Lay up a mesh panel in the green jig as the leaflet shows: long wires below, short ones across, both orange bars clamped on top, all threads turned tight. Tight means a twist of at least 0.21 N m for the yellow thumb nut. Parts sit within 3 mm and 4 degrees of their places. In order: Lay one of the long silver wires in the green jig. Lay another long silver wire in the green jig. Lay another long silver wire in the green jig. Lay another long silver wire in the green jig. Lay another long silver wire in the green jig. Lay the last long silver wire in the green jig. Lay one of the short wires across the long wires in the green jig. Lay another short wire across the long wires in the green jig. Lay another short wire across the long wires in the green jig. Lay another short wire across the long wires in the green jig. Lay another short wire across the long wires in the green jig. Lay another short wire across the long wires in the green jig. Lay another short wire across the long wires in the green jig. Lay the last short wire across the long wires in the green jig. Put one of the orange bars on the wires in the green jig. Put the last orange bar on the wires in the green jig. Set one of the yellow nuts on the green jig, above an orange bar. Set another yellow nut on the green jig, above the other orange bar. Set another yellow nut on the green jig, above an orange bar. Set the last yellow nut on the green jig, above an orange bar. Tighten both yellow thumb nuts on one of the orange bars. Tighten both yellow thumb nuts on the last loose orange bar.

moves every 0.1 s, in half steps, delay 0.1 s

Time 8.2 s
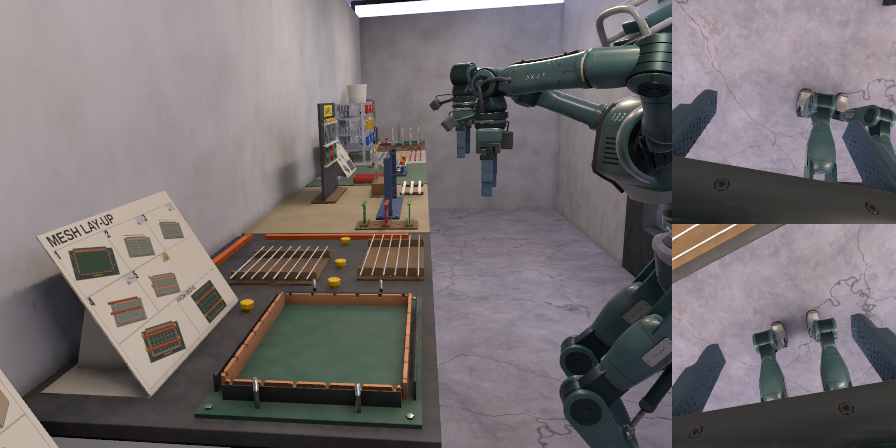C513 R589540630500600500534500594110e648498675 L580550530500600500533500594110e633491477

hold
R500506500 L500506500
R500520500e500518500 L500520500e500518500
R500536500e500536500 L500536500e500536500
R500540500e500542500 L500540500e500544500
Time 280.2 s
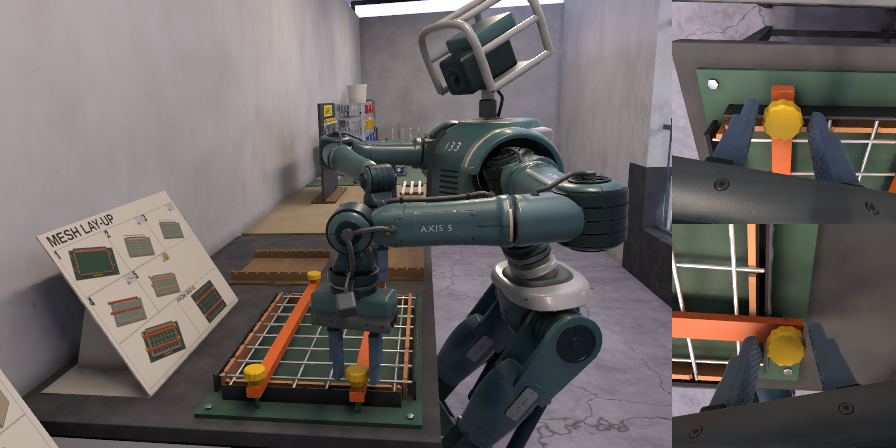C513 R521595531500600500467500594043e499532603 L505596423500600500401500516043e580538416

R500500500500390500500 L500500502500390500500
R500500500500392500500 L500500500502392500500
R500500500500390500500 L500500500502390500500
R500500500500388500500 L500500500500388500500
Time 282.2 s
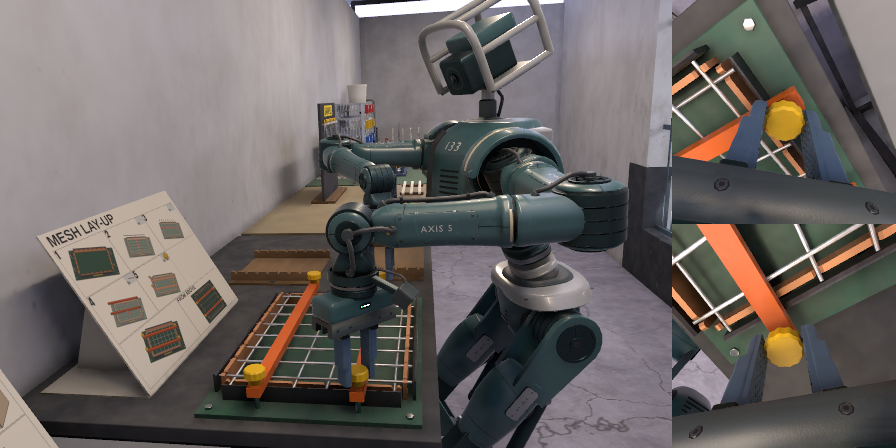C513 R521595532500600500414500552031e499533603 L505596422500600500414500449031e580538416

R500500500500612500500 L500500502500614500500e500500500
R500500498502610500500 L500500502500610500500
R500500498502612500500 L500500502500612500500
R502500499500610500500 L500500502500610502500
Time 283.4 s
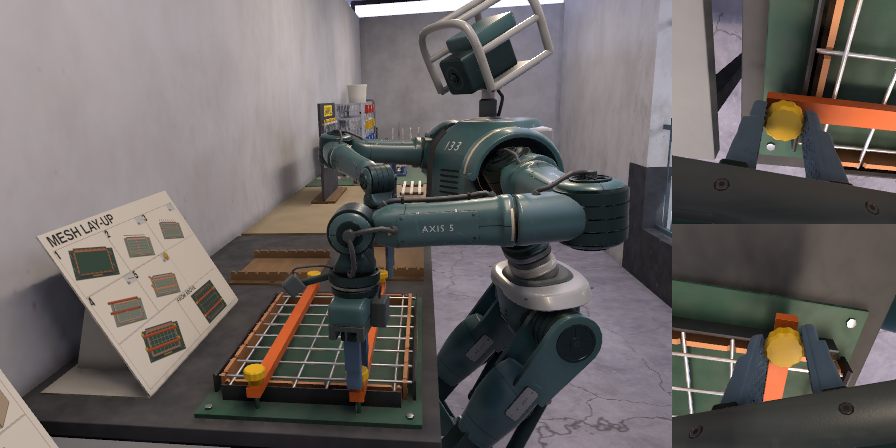C513 R521595532500600500599500513031e499530603 L505597422500600500536500593031e580537416

R499500494500612502500 L497500505500612502500
R497500493500610502500 L497500505500610502500
R497500493498612501500 L499500506500612502500
R497500495500610502500 L499500506500612502500
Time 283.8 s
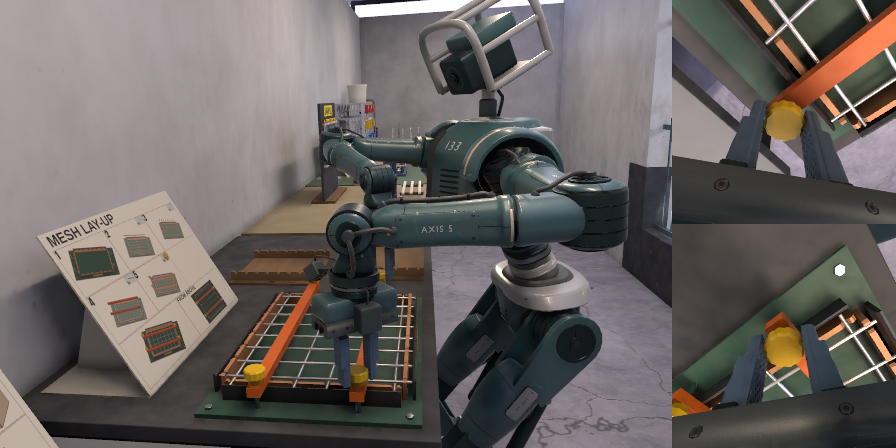C513 R521595532501600501569500428031e499528603 L505597422501600500596499528031e580537416

R497500495500610502500 L499500506500612502500
R495500495500612502500e503484495 L499500506500614502500
R495500497500610502500 L499500506500612502500
R495500497501612502500 L501500506502612500500
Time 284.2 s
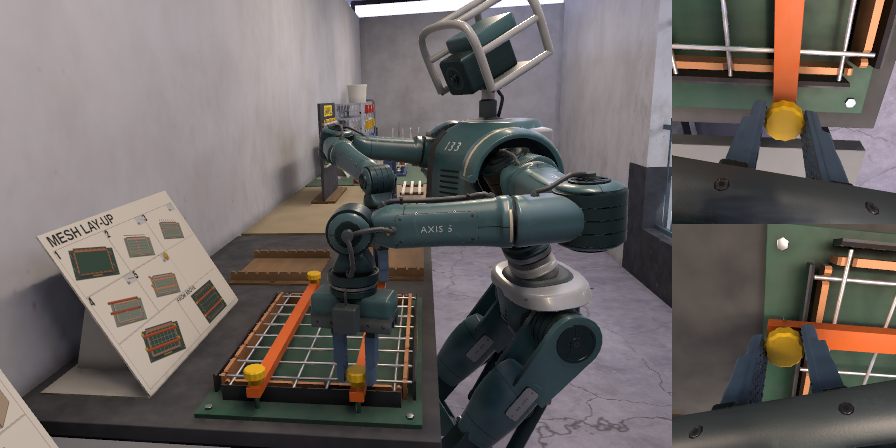C513 R521595532501600500494500400031e500526602 L505597422500600499585500447031e580538416

R495500497501610502500 L501500506502610500500
R496500499501610502500 L501500506502610500500
R496500499501602502500 L501500504500604500500
R496500499502564500500 L501500504500566500500
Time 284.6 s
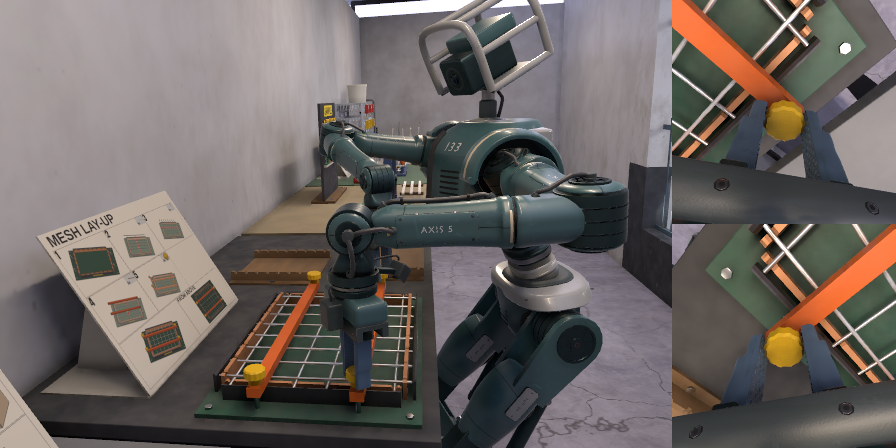C513 R521595532500600499425500434031e500524602 L505597422500600500522500402031e580538416

R496500499502524500500
L501500504
hold
R496500499500500500512 L501500504500500500512
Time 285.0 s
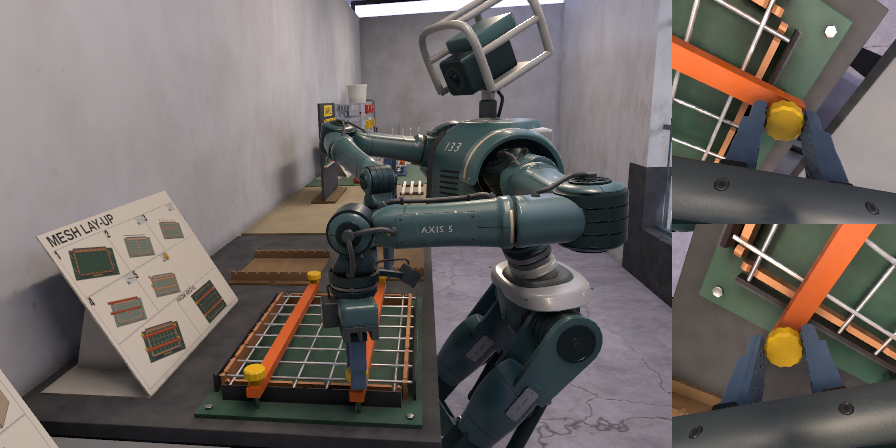C513 R521595532500600500418500443031e500523602 L505597422500600500512500401031e580538416

hold
L501500502500500500500
R502500500502498500500
R502500500502492500500 L500500498500492500500
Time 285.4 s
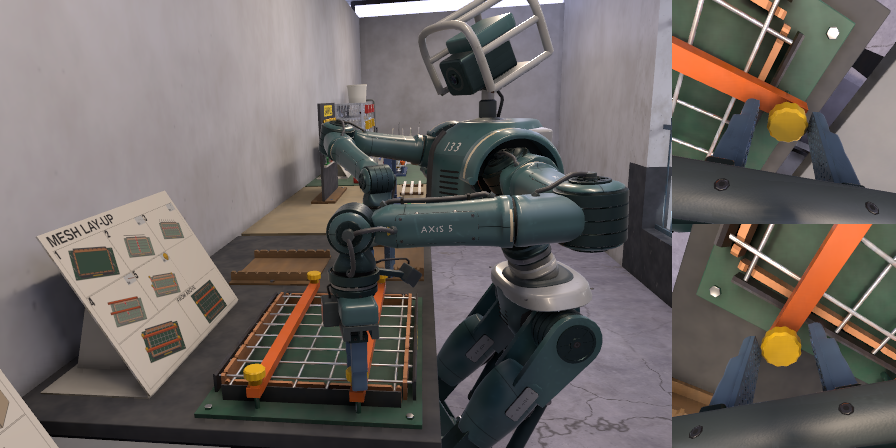C513 R521595531500600500418500443043e500523602 L505597423500600500511500401043e580538416

R500500500500456500500 L500500500500454500500
R500500500500418500500 L500500500502414500500
R500500502500402500500 L500500500502394500500
R500500500500398500500 L499500498502390500500
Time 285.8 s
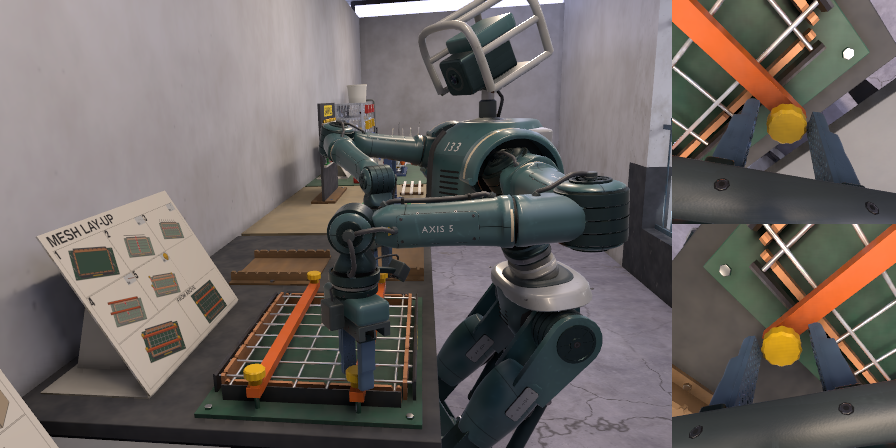C513 R521595532500600500455500411043e500525602 L505597423500600500560501420043e580538416

R500500500498396500500 L498500500500388498500
R500500500498396500500 L500500500500390498500
R500500500500398500500 L500500500500390500500
R500500500500396500500 L500500500500390500500
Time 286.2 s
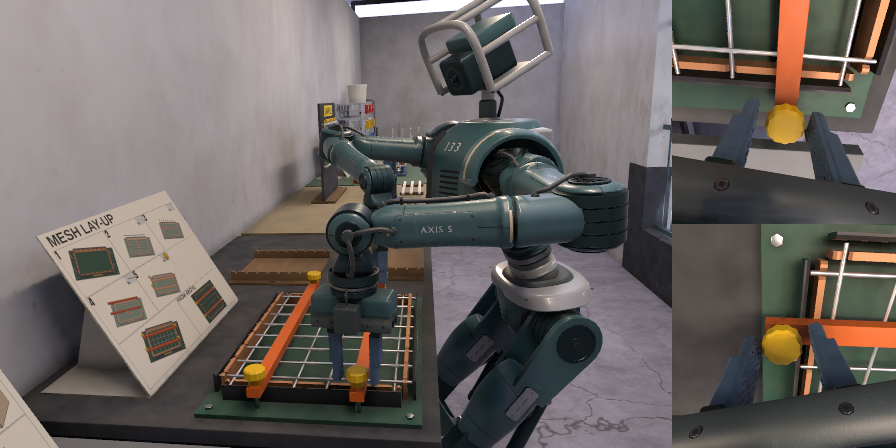C513 R521595532500600500521500402043e500527602 L505597423500600500598500479043e580538416

R500500500500396500500 L500500500502390500500
R500500500500398500500 L500500500502390500500
R500500500500396500500 L500500500500388500500
R500500500500398500500 L500500500500390500500
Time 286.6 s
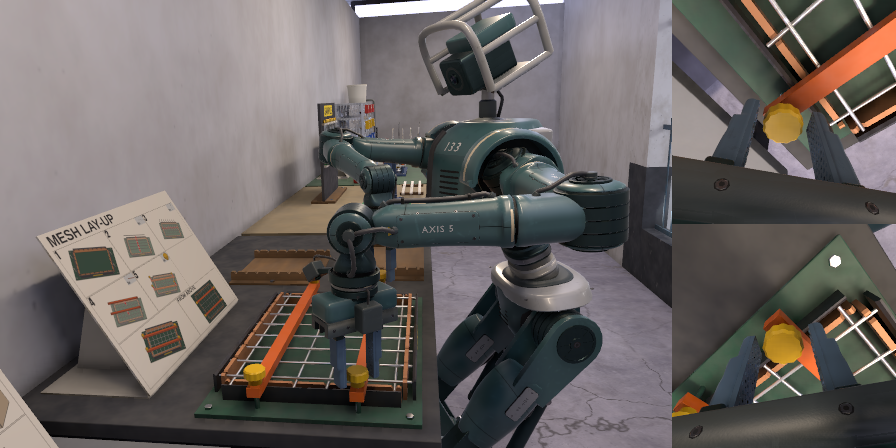C513 R521595532500600500588500452043e499529602 L505597423500600500575501566043e580538416

R500500500500396500500 L500500500500390500500
R500500500500398500500 L500500500502392500500
R500500500500396500500 L500500500502388500500
R500500500498398500500 L500500500502390500500
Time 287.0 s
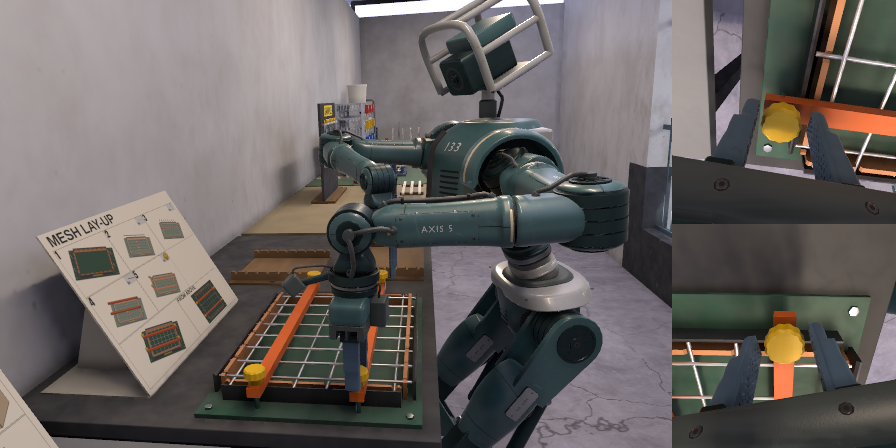C513 R521595532499600500596500528043e499530602 L505597423500600500503500600043e580538416

R500500500499398498500 L500500500500390498500
R500500500500398500500 L500500500500392498500
R500500500500398500500 L500500500502392500500
R500500500500396500500 L502500500502390500500
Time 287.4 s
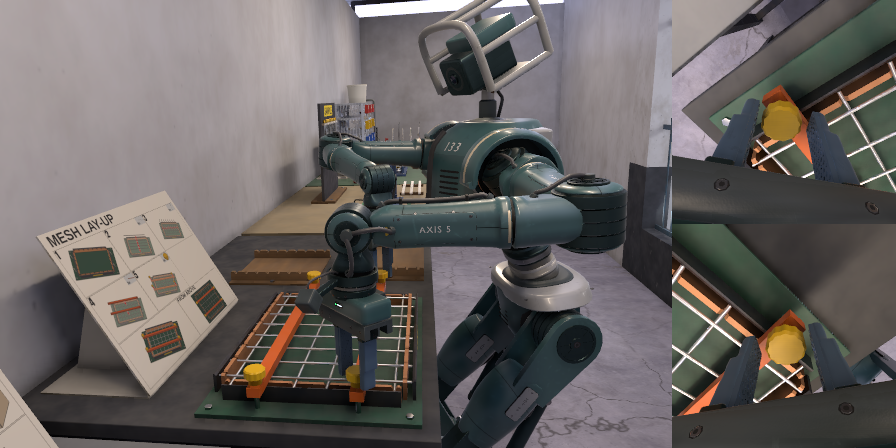C513 R521595532500600500550500587043e499532603 L505597423500600500429500570043e580538416

R500500500500398500500e500496498 L502500500500390500500
R500500500500398500500 L500500500500388500500
R500500500500396500500 L500500500500390500500
R500500500500396500500 L500500500500390500500
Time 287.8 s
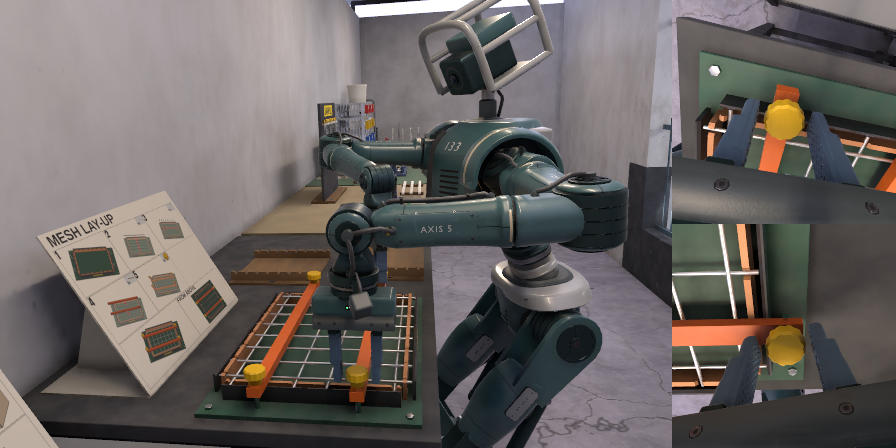C513 R521595532500600500475500597043e499532603 L505597423501600500400501495043e580538416

R500500500500398500500 L500500500500390500500
R500500500500398500500 L500500500502392500500
R500500500500396500500 L500500500502390500500
R500500500500396500500 L500500500500396500500
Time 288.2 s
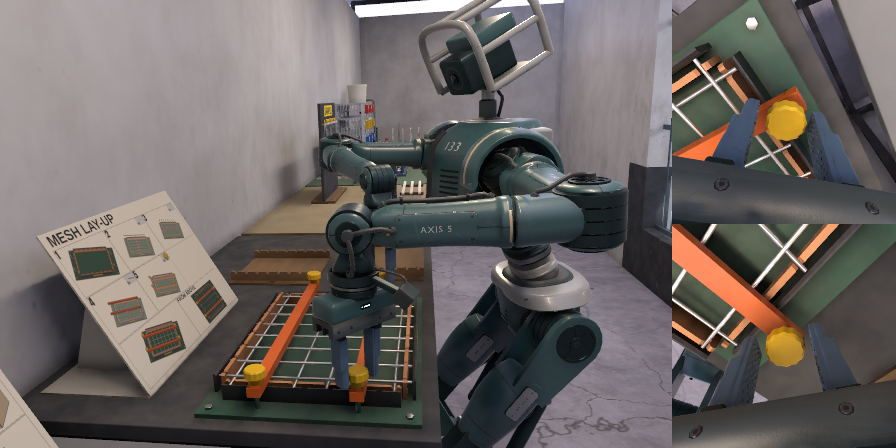C513 R521595532500600500415500553043e499533603 L505597423500600501435501424043e580538416

R500500500500398500500 L500500500500434500500
R500500500500404500500 L500500500500476500500
R500500500500440500500
R500500500500478500500
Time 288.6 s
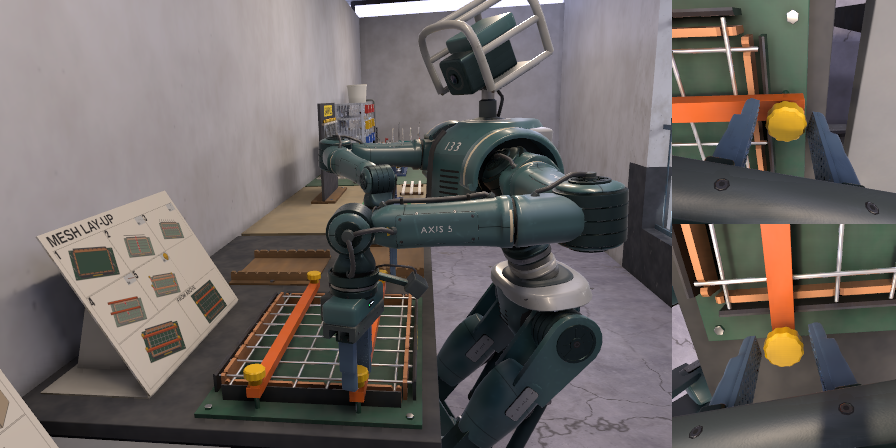C513 R521595532500600500400500492043e499533603 L505597423500600500460500408043e580538416

hold
hold
R500500500500502500460 L500500502500500500460
R500500500500500500460 L500500502500500500460
R500500500500500500460 L500500500500500500462
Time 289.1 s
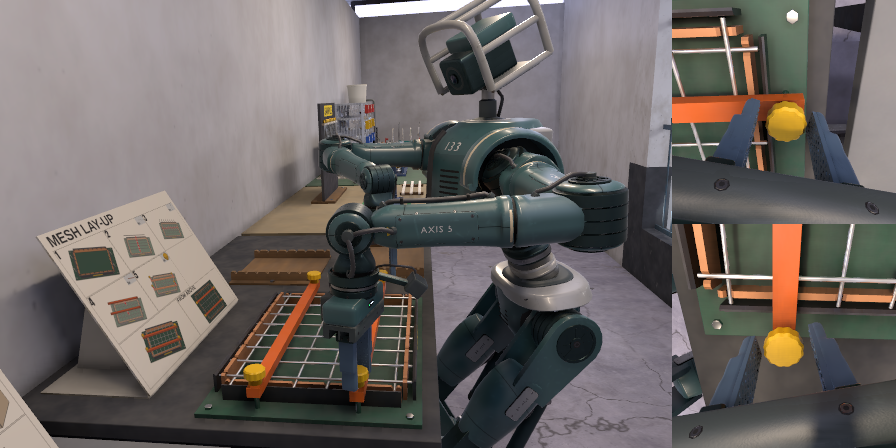C513 R521595532500600500400500490040e499533603 L505597423500600500460500408038e580538416

hold
R498500500500508500500 L501500502500508500500
R498500500500546500500 L501500502500546500500
R498500500500588500500 L501500502500588500500
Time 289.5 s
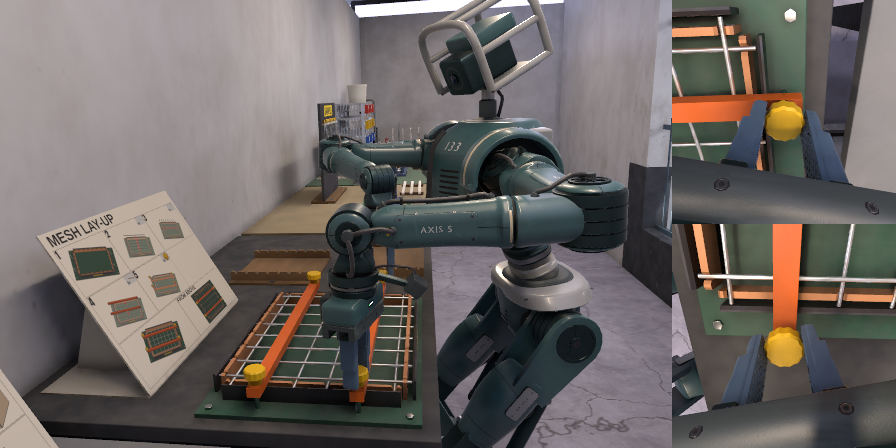C513 R521595532500600500400500492031e499533603 L505597422500600500458500409031e580538416

R498500500500606500500 L501500502500608500500
R500500500500608500500 L501500502500610500500
R500500500500610500500e500492500 L501500502500610500500
R500500500500610500500 L500500502498612500500
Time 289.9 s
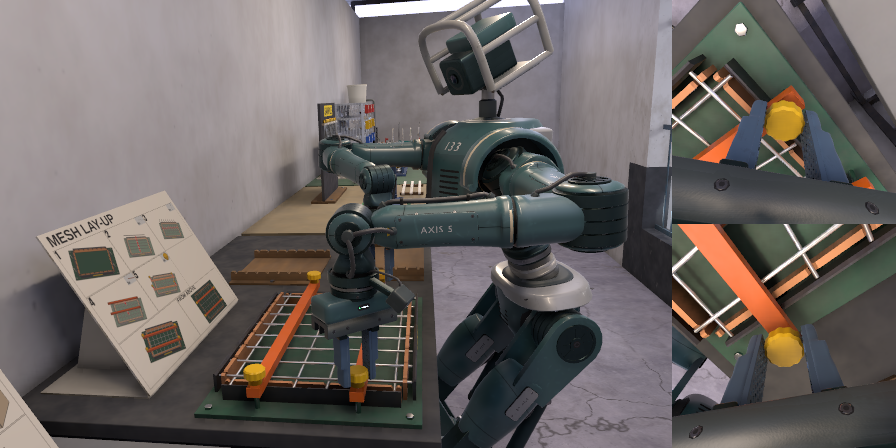C513 R521595532500600500420500560031e499533603 L505597422500600500409500459031e580538416

R500500498500610500500 L500500502498612500500
R500500498500612500500 L500500502500612500500
R502500499500610500500 L500500502500610500500
R503500497500610500500e501492496 L500500502500612500500
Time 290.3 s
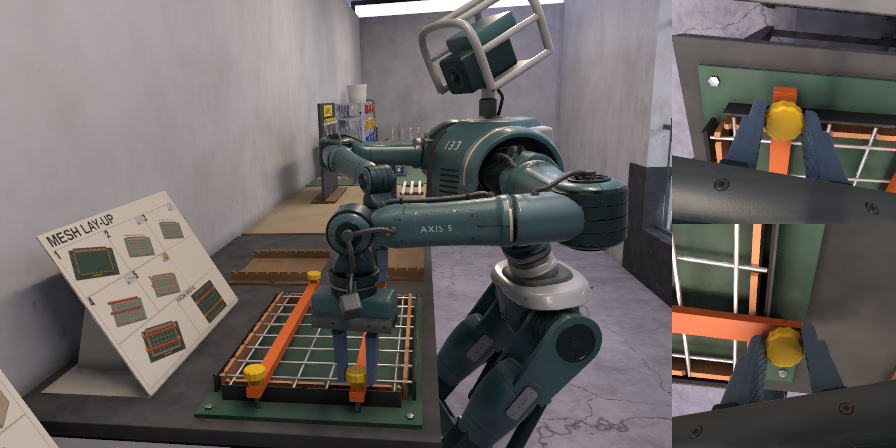C513 R521595532500600500500500600031e499532603 L505597422500600500412501548031e580537416

R503500497500610500500 L500500502500614500500
R501500496500610500500 L498500501500612500500
R501500496500610498500 L497500503500612500500
R501500494500610498500 L497500503500610502500
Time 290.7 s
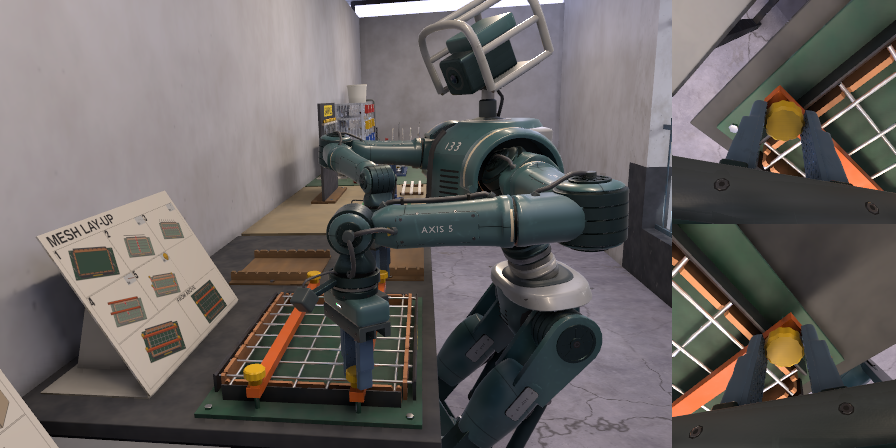C513 R521595532500600500573500568031e499531603 L505597422500600500476500597031e580538416

R501500494500610500500 L497500503498610501500
R499500494500610500500e501490496 L497500503498612501500
R499500494500610500500 L497500503500612502500
R499500494498612500500 L497500505500612500500
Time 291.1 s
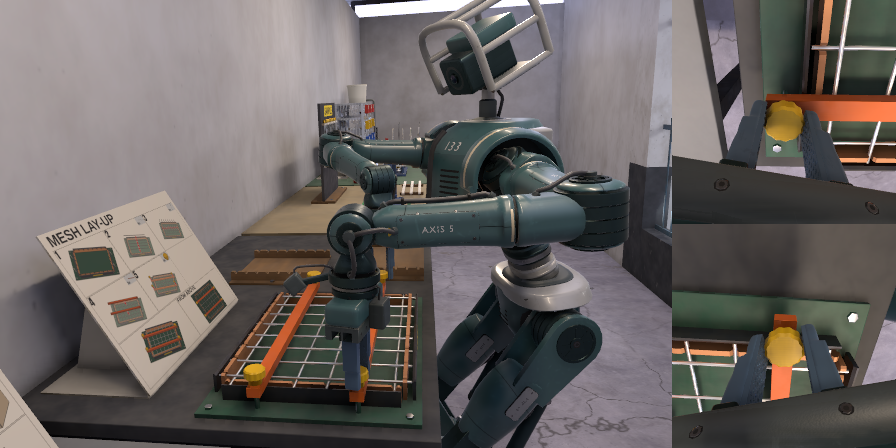C513 R521595532500600501600500493031e499529603 L505597422500600500554500584031e580538416

R497500493498610501500 L497500505500612502500
R497500493500610502500 L499500506500612502500
R497500495500610502500 L499500506500612502500
R497500495500612502500 L499500506500612502500
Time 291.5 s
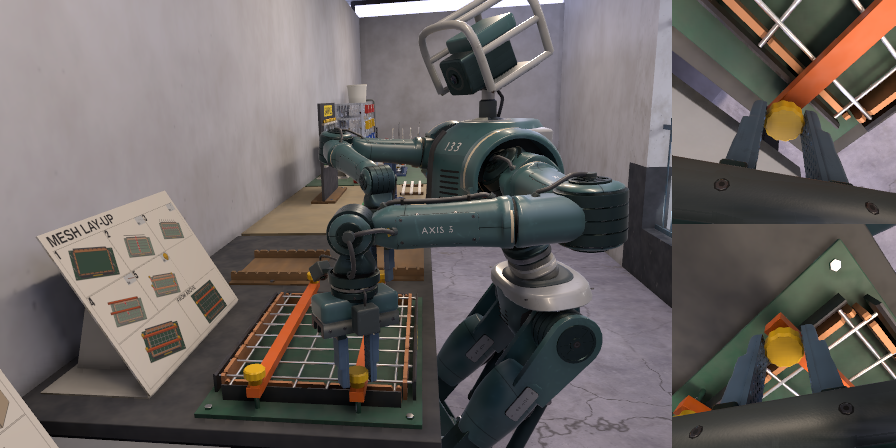C513 R521595532501600501563500422031e499528603 L505597422500600500598500517031e580538416

R495500495500612502500e503484495 L499500506500612502500
R495500497501610502500 L499500506500612500500
R495500497501610502500 L501500506500612500500
R495500497501612502500 L501500506500614500500
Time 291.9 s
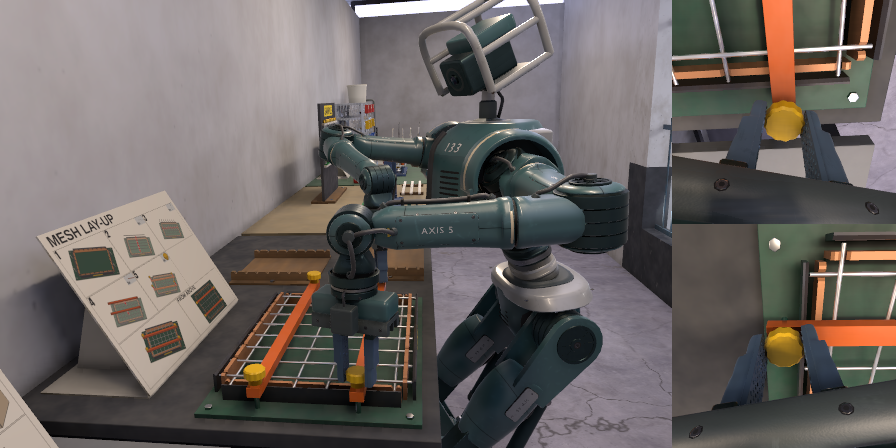C513 R521596532501600500486500401031e500526602 L505597422500600500580500440031e580538416

R496500499501610502500 L501500506500612500500
R496500499501602502500 L501500504500604498500
R496500499502566500500 L501500504500566498500
R496500499502524500500 L501500504500526500500
